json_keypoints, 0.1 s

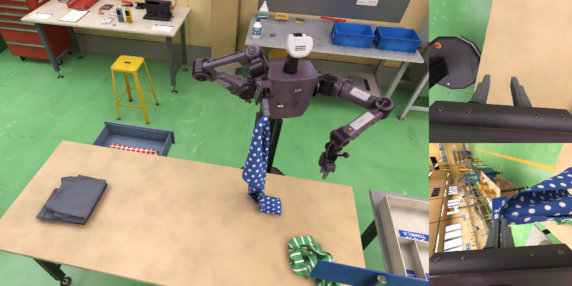R 513 -245 1485, 93 0 -38, -38 0 -93, 2. L 413 182 934, 5 0 -100, 99 -10 5, 36. Base. Camera 1354 -541 2217, -69 8 -72, 10 99 1
{"right": {"points": [401.6, -244.8, 1530.4, 517.0, -244.7, 1495.7, 508.6, -244.7, 1475.0]}, "left": {"points": [407.0, 182.1, 1054.1, 441.2, 179.6, 935.7, 385.4, 185.3, 932.8]}, "base": [0.0, 0.0, 0.000]}

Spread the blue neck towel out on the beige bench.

{"right": {"points": [402.1, -262.4, 1510.8, 517.3, -262.3, 1475.0, 507.7, -262.3, 1452.5]}, "left": {"points": [417.5, 163.8, 1051.5, 451.4, 161.5, 933.1, 395.5, 166.6, 930.3]}, "base": [0.0, -0.1, 0.000]}
